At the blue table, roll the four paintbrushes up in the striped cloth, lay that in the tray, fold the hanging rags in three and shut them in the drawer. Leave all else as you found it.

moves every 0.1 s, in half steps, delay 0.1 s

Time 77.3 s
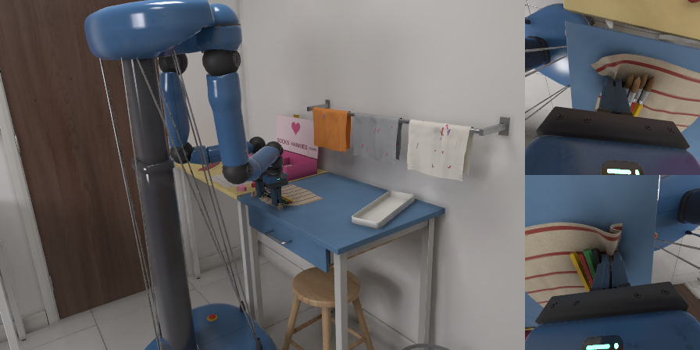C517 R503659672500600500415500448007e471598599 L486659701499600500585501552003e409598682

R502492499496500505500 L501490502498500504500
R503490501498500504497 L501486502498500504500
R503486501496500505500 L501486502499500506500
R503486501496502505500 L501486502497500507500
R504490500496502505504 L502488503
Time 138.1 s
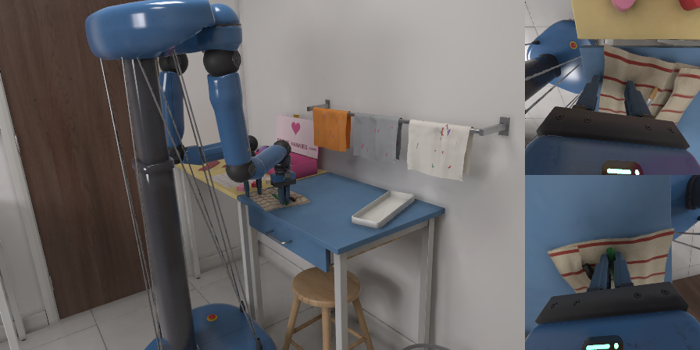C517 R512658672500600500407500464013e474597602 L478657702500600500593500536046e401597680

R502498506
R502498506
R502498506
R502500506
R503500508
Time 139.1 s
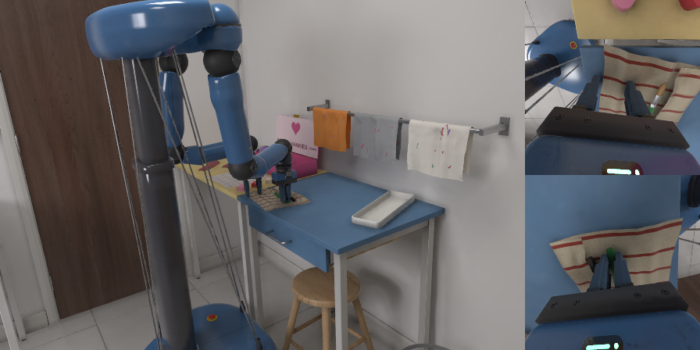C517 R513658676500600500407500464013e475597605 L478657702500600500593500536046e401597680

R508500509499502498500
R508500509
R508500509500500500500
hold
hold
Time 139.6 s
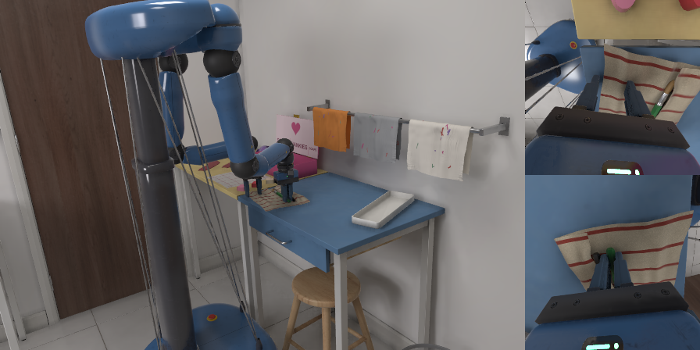C517 R515658679500600500407500464013e477596608 L478657702500600500593500536046e401597680

R500500500
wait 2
R500500500500502500500
R500500500500504500500
R500500500500506500500
R500500500501506502500
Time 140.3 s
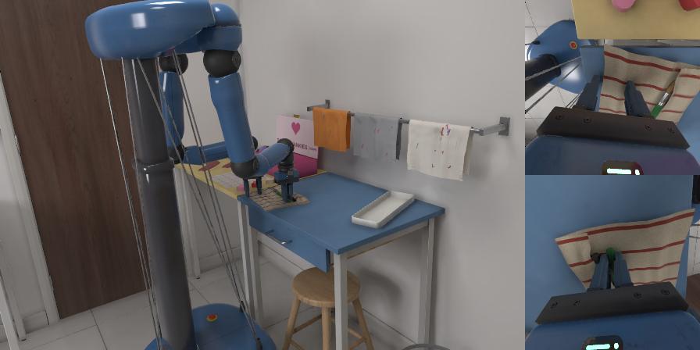C517 R516658679500600500406500467013e477596609 L478657702500600500593500536046e401597680

R500500500501506502500
hold
R500498500500502500500
hold
R500500500
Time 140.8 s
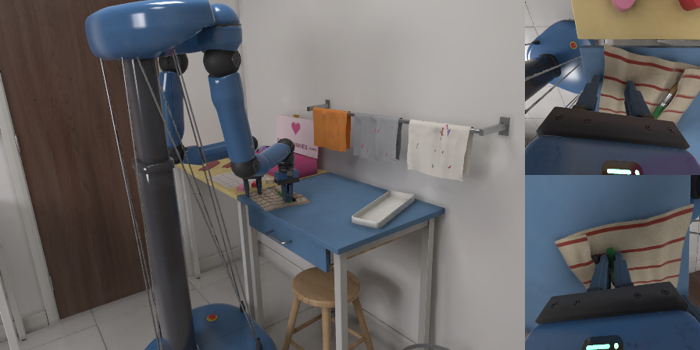C517 R516658679500600500405500470013e477596609 L478657702500600500593500536046e401597680

hold
R500500500500500500510
R500500500500500500506
hold
hold
hold
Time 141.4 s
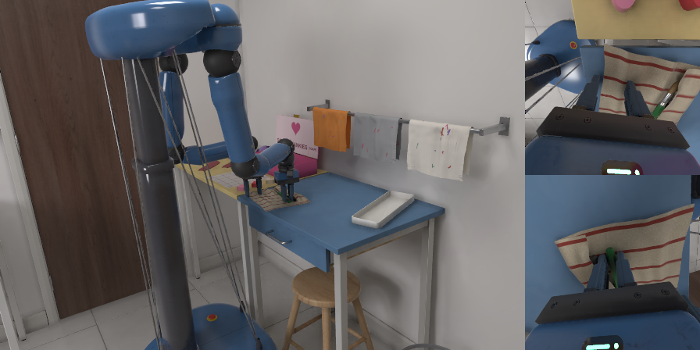C517 R516659679500600500405500470019e477596609 L478657702500600500593500536046e401597680

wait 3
R500484500
R500470500
R497472499
R496480498500500500505
R491488496
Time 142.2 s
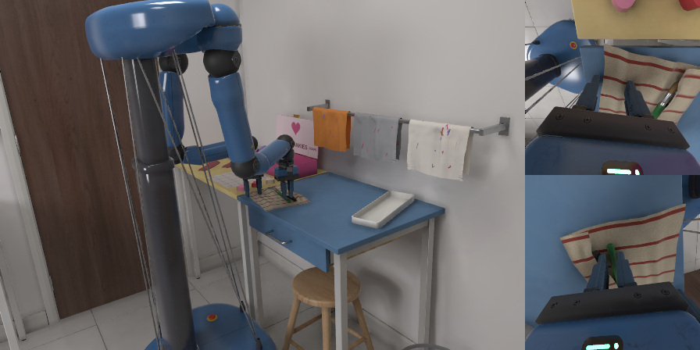C517 R515654679500600500405500470019e477596608 L478657702500600500593500536046e401597680

R485496495501498497509
R477500493
R468500490500498500513
R459500488500496500500
R455502488501496497504
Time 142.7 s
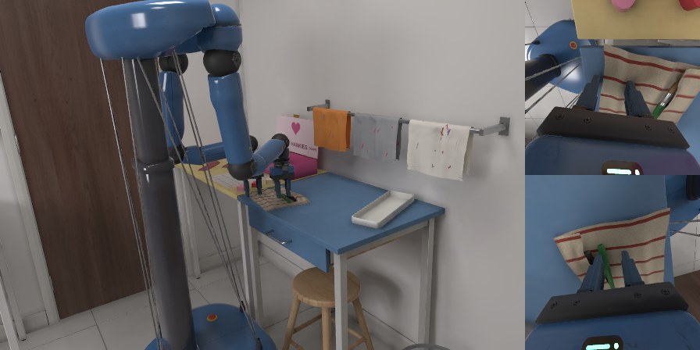C517 R510652677501600501405501469033e475597605 L478657702500600500593500536046e401597680

R455502488
R456500487502498499505
R459500488500496500500
R463502490500496500504
R471502492502498499500
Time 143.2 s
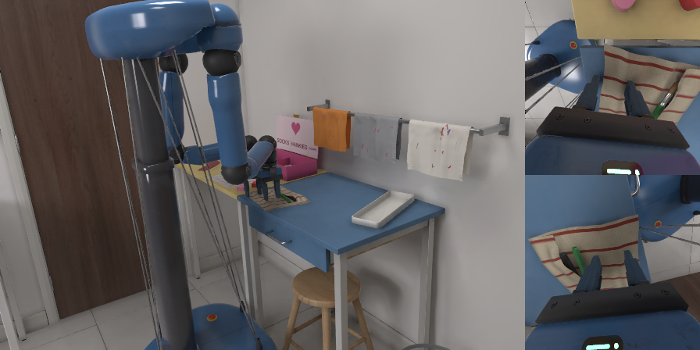C517 R498653673503600501406503466042e470598597 L478657702500600500593500536046e401597680

R481502493502498499500
R489502498500498500500
R494506499
R494508499 L501500502501500497500
R496508498
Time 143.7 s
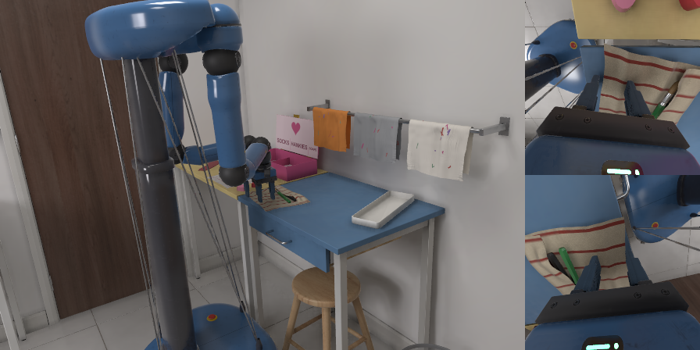C517 R493654672503600502407504464046e469598594 L479657702501600500593499536046e401597680

R497510499
R497512499 L503500501502498499500
R497514499
R499512498 L501500502501500497500
R500508500
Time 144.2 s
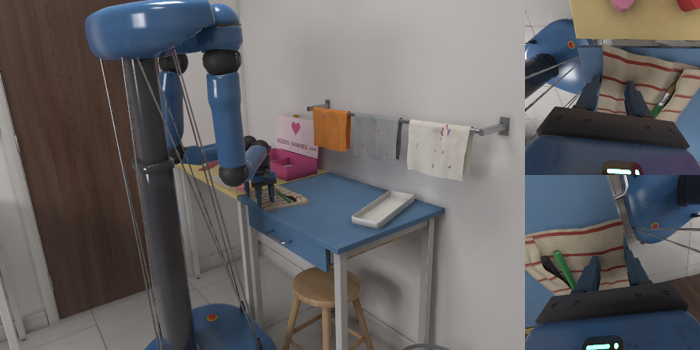C517 R492657672503600502407504464046e469598594 L479657702502600501593497537046e401597680

L500498500
hold
hold
hold
R500502500 L500502500
R500504500 L500504500
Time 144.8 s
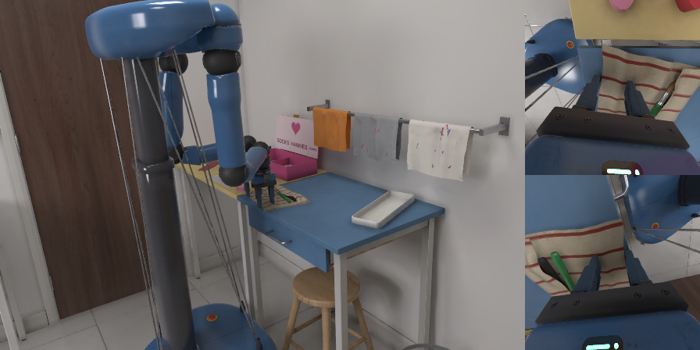C517 R492658672503600502407504464046e469598594 L479657702503600501593497537046e400597680

R500506500 L500506500
R500506500 L500506500
R500506500 L500504500
R500506500 L500504500
L500506500
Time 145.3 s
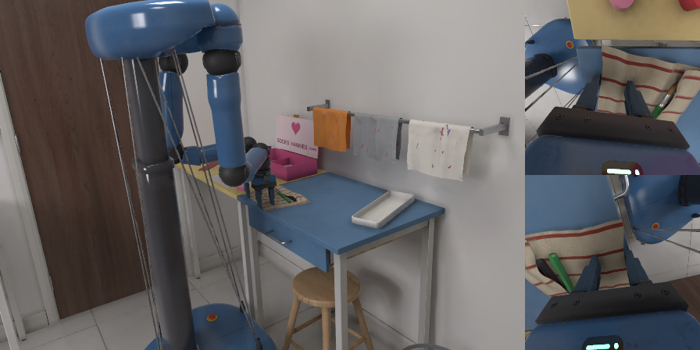C517 R492659672503600502407504464046e469598594 L479659702503600501593497537046e400597680

L500506500
L500506500
R500506500502500499494 L500506500500500500494
hold
hold
L504504502502500499497
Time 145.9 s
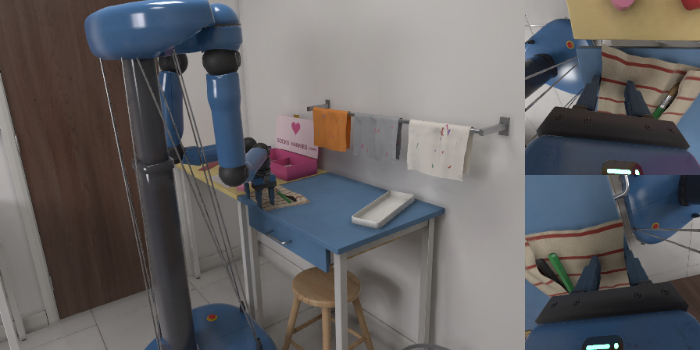C517 R492659671502600502407503464040e469598594 L479659702503600501593497537041e401597680

R506504501501500497497
L504506502
R506506501500500500494 L504506502501500497494
hold
L501506502500500500497
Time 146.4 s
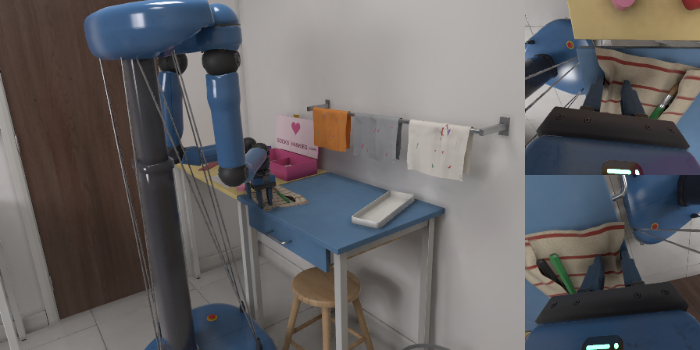C517 R492659671503600501407503464032e469598594 L479659702503600501593497537033e401597680

R503506501
R503506501502500499494 L503504501500500500494
hold
R502506499499500498497 L500506500
hold
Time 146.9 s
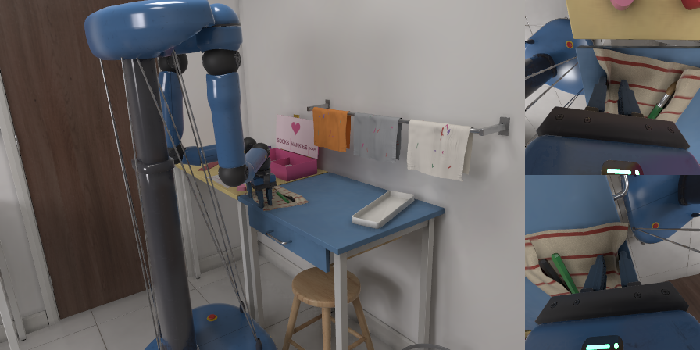C517 R492659672503600502407503464026e469598594 L479659702503600501593497537024e401597680

R502506499500500500494 L500506500500500500494
hold
R500508500 L498504501
L498506501
R500508500500500500494 L500506500501500502494
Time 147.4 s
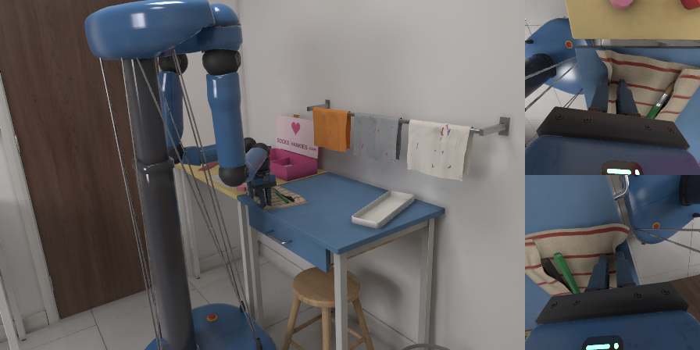C517 R492659672504600502407504464017e469598594 L479659702504600502593496537019e400597680

hold
R501506497 L498506501498500501497
L498508501
R501508497499500503496 L498508501501500502497
hold
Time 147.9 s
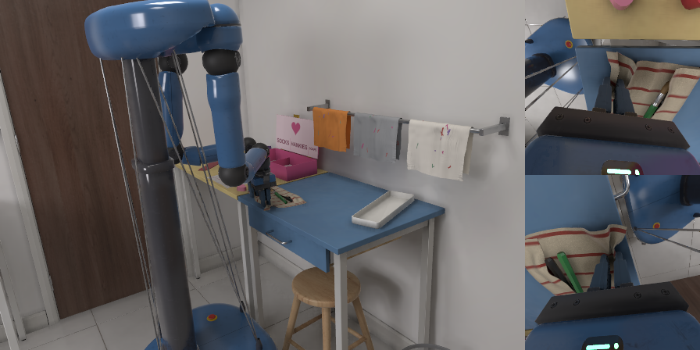C517 R492659672504600502407504464009e469598594 L479659702504600501593496537009e401597680

R499508498498500501497 L498508501499500503497
R499506498
R499506498500500500497 L496508500499500503497
hold
L496506500
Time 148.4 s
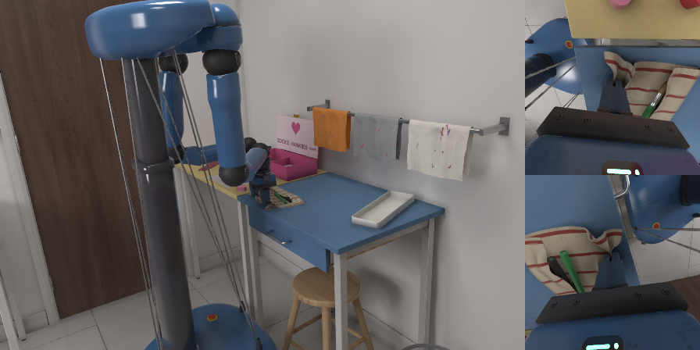C517 R492659672504600502407505464002e469598594 L480659702503600501593497537003e401597680

R500506496498500501504 L496506500500500500504
hold
hold
hold
hold
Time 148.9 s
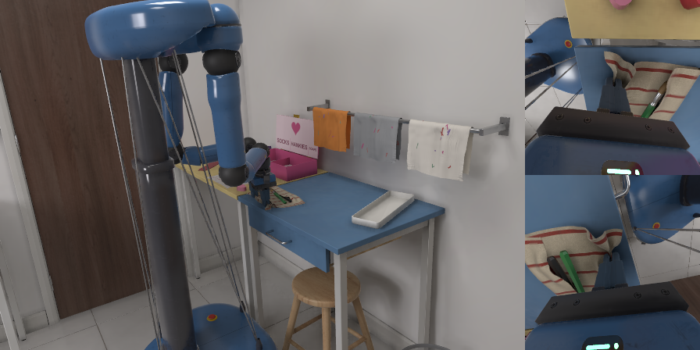C517 R492659672504600502407504464003e469598594 L480659702504600501593496537003e400597680

hold
hold
R501492497 L498492501
R503480498 L499480503
R506474501 L503472505502500503500
R506472501498500501500 L505470504
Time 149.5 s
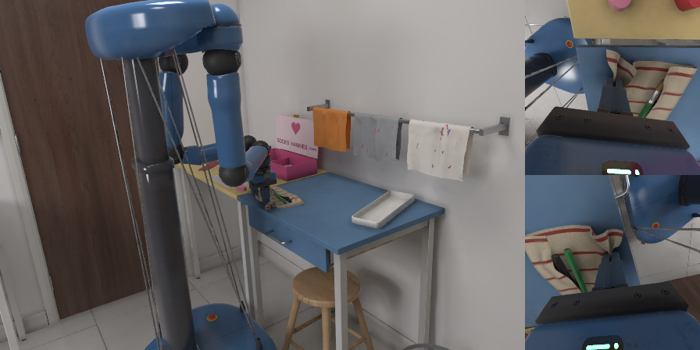C517 R493656672503600502407504464003e469598594 L480656703503600501593496537003e401597680

R508472502 L508472505501502502500
R510476501498500501500 L508474505
R512476504 L509476506499500503500
R515476505498500501500 L511476507
R517476504 L514474508499498503500
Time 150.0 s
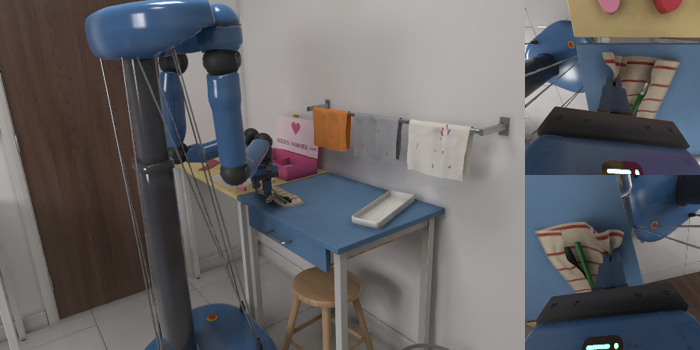C517 R496648673502600501407502464003e470598597 L483648704501600501593498536003e405598681

R519476504498500501500 L517474508
R520478506498498504500 L520476509499498503500
R522480505 L520480509
R523482507 L520482509499498503500
R524484508498500501500 L521484508
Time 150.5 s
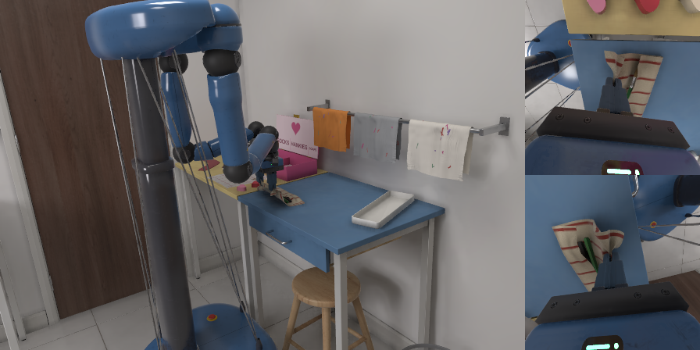C517 R501643675500600501407500462003e472597601 L487643706500600501593500537003e411598683

R526486507497498502500 L523486509498498504500
R529488508496498505500 L526486512496498505500
R531490509496500505500 L528488511497498507500
R532492510496500505500 L531490511499500506500
R531494509496498505500 L529494512499500506500
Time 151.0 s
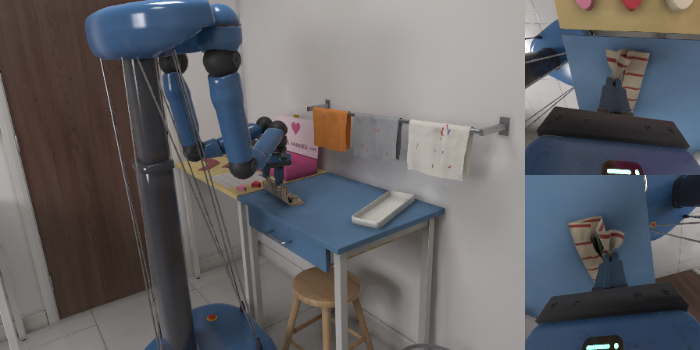C517 R509639678495600498408495461003e477596609 L496639709495600498592505539003e424597687

R532496510496498505500 L528496511497498507500
R530500510494498506500 L528500511495498508500
R530506510494500509500 L528506511495498510500
R530512510495500510500 L526512512495498510500
R530516510495498510500 L526516512495498510500
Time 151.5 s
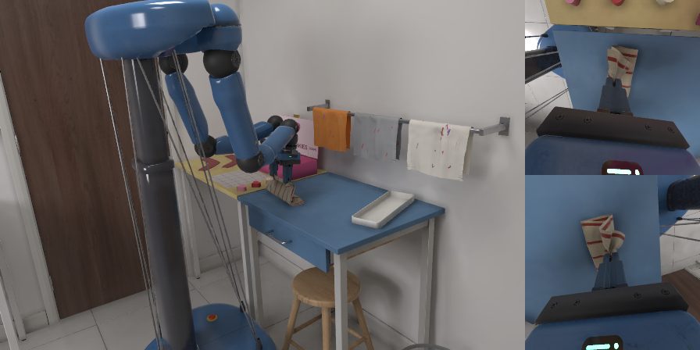C517 R517639681489599494409487461003e482593616 L503640711488599494591513540003e433595690

R529520508492498510500 L525518510495498510500
R524520508492500510500 L523518509495498510500
R520518506495500510500 L520518509495498510500
R519518504495498510500 L517516508495500510500
R519518504494498509500 L516516506495500510500
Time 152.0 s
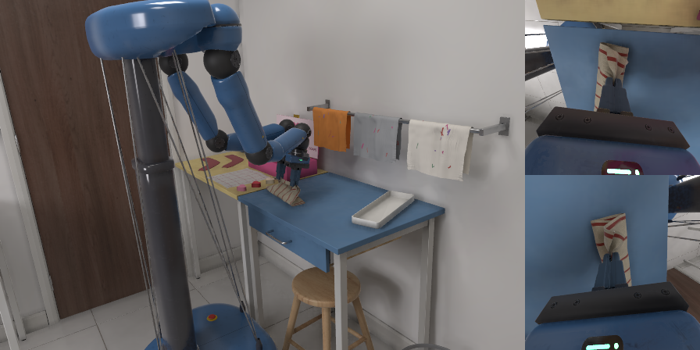C517 R524645684478597487412475460003e491588625 L510645714478597487588525539003e447590695

R518520505492500510500 L516518506495498510500
R516520506493500511500 L514520508495498510500
R515520505495498510500 L514520508493498511500
R514522503494498509500 L513522506493500511500
R511522502494500509500 L509520504495500510500
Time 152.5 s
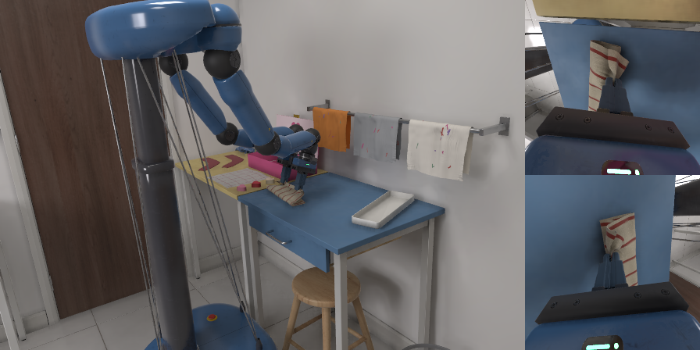C517 R528650685469593482415464461003e498583632 L513650715469593481585536539003e456585699

R506514501 L504512502
R502504499498500501500
R499500498
hold
hold
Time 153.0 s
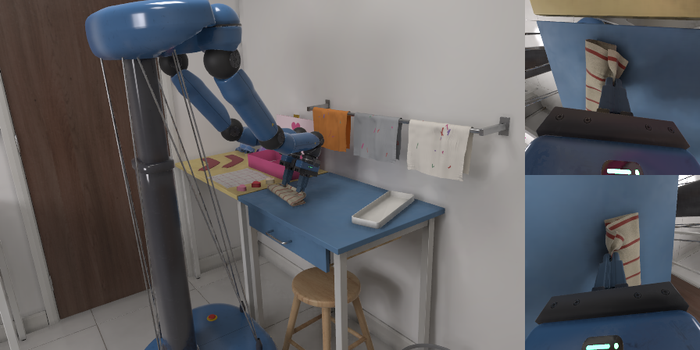C517 R529652686466592480416461462003e502578636 L514652716466592480584539538003e461582701

R503504501498500501500 L502502503499500503500
R507506503 L506504506
R509506504499500503500 L509506506
R509506504 L509506506499498503500
R508506502498500501500 L508504505
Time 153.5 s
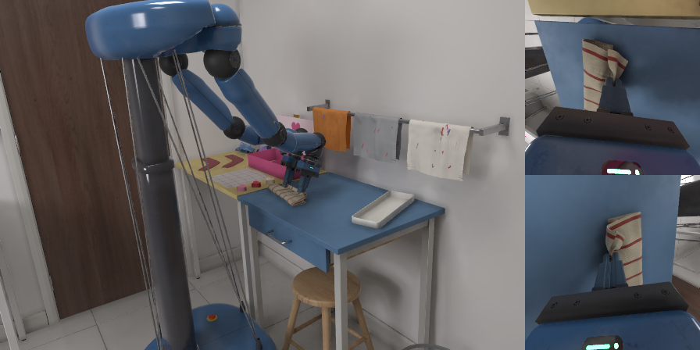C517 R531654686465591479417459462003e505575639 L516654717464591479583541538003e465579702

R509506504 L509504506
R508506505498500501500 L509506506
R508506505 L509504506499500503500
R506504501
hold
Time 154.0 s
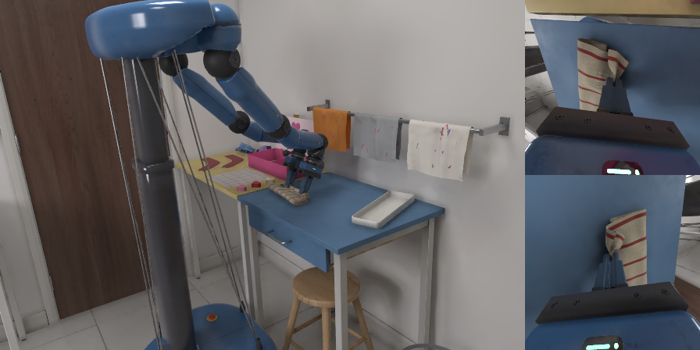C517 R532655688464591478418458462003e508570642 L518655718463590478582543538003e469575704

hold
hold
R499498498500500500510 L498500501501500497510
R499498498499500498507 L498500501501500497507
R502500499501500497500 L500500500501500497500
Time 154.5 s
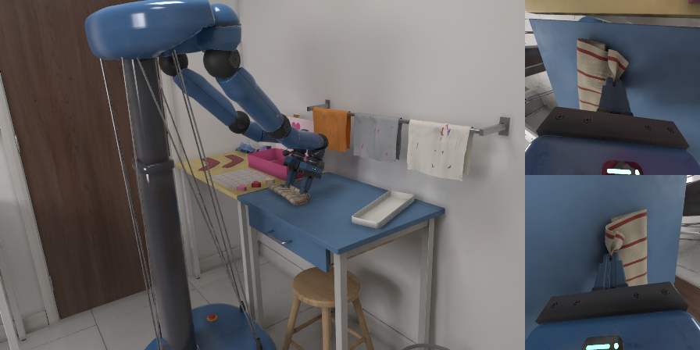C517 R533655688464591478417458462005e508571642 L518655718465591478583541538006e468575704

R502500499501500497508 L501498502502500496508
R500500500501500497500 L502498499
R501500502502500496508 L502500499503500498508
R504498502504500495500 L503500501502500496500
R503498501504500495503 L503500501503500493510
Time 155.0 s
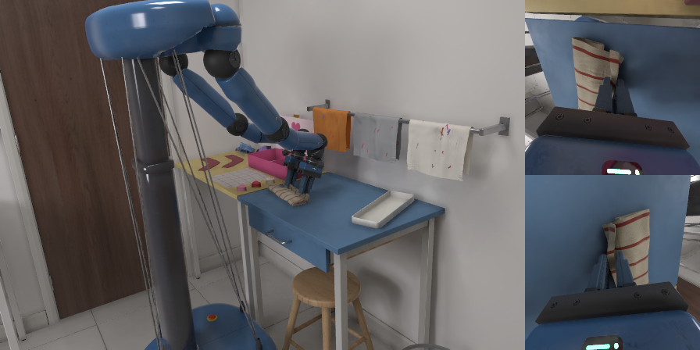C517 R533655688467592480416462461017e506573640 L519655718467592480584538539018e466577703

R503500501503500493500 L504500502503500493500
R504500502503500493504 L506500501503500493504
R507502503503500493500 L506500501505500492500
R507500503503500493500 L507502503505500492500
R508500505505500492500 L509500504503500493500
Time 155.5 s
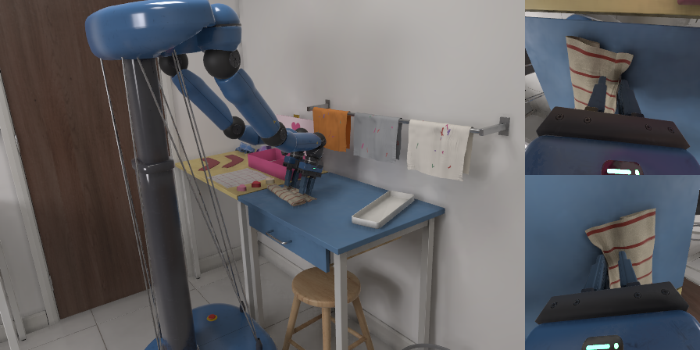C517 R535655688473595483414468460024e504576638 L521655719474595484586530540025e463580702

R510500505505500492500 L510500505503500493500
R513500506505500492500 L513500506505500492500
R517498508505500492500 L516498506506500491500
R517500508505500492500 L517498508505500492500
R519498507505500492500 L518500510505500492500
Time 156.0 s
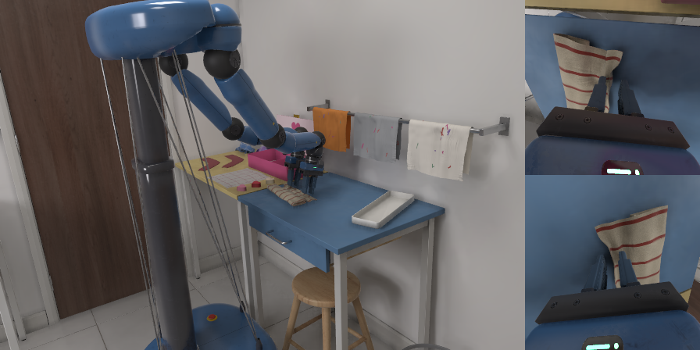C517 R538655690479597487412476459024e503578637 L524655720480597488588523541025e462581701

R519498507505500492500 L518498510505500492500
R517498508505500492500 L516498506505500492500
R514498508505500492500 L513498506505500492500
R510498505505500492504 L510498505505500492504
R508494505505500492500 L509494504505500492500
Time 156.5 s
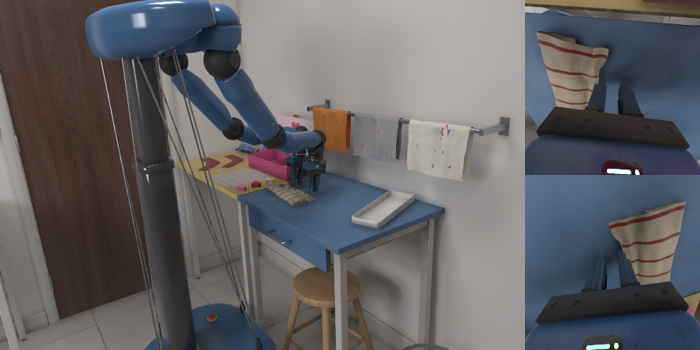C517 R543655692487599492410485458024e503578636 L529655723488599493589514542025e462581701

R505490504505500492506 L507490503505500492506
R504486502505500492500 L504484502505500492500
R503484501505500492500 L501484502505500492500
R500488500 L501488502
R500496500
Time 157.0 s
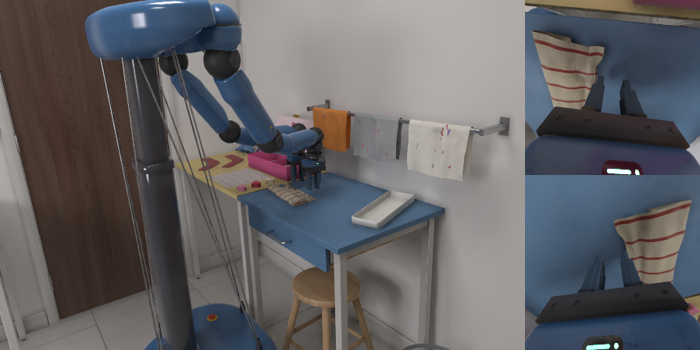C517 R544652693493600496410492458030e500581633 L530652724494600496590507543031e459583700

hold
hold
hold
hold
hold
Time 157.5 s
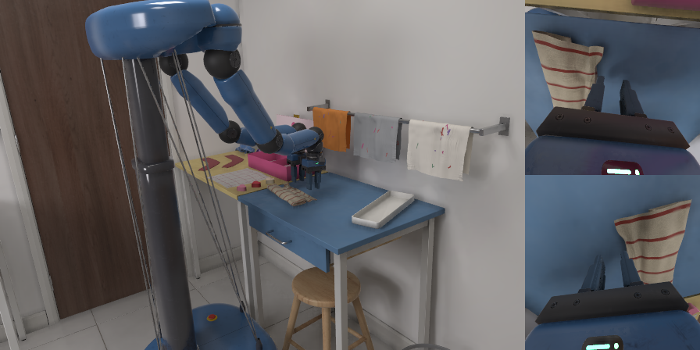C517 R544652693493600496410492458030e500581633 L530651724494600496590507543031e459583699

hold
R494488499503500498510 L493486504501500497500
R490476499510500496520 L485472510501498497500
R485474498510500496500 L479466511501496497500
R483476496510500496521 L476468511
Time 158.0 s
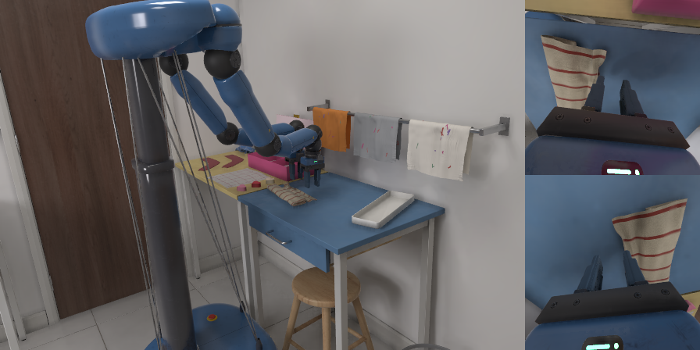C517 R543648693495600501410496457050e497585629 L527647725496600497590505544031e455586699

R482484497511500498500 L474474512503498498500
R478492499511500498505 L473480510503498498500
R474496500509500499500 L472484508501498497500
R468498501508500502505 L470486509501498497503
R460500504508500505500 L465488508502498496500
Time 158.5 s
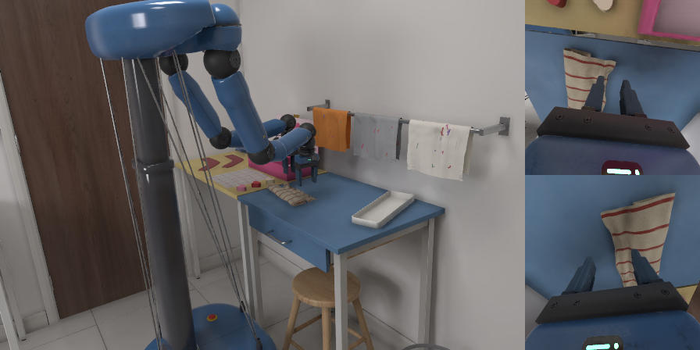C517 R536645693496599511410501457070e491589622 L519641728499600499589502546031e447590698

R453502504508500505505 L461490506502498496500
R449502506508500505500 L458490505502496499500
R448502507508500505505 L457490506502496499500
R450502508509500504500 L454492503502498496500
R454504510509500504504 L451492500502498496503
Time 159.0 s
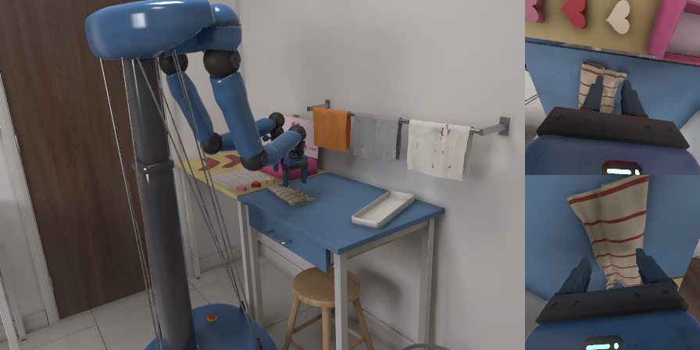C517 R523646694493598517410501457080e485592618 L509638729502600501588498548034e438593696

R462504507508500505500 L446492501
R473504505508500505500 L444494502501498497500
R483508506 L443494500502498496500
R489514505 L440494498503498498500
R492518503 L437496497503498498500
